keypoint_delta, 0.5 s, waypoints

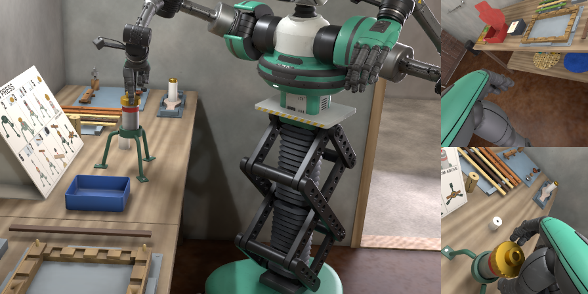R -240 443 1563, 0 100 -1, -17 1 99, 62, tips 14 8 124, 24 85 126, 6 86 126, -10 42 61, -22 40 55. L 327 274 1182, 0 100 0, 65 0 76, 96, tips 15 12 123, 21 -106 124, 4 -106 125, -13 -107 122, -28 -104 102. Base. Camera 1472, 2 35 94, 100 -5 0

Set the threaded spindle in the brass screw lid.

R492467509504499501498499500t501500500i499500500m500499500r500498505l501499505 L500500500 B500500500
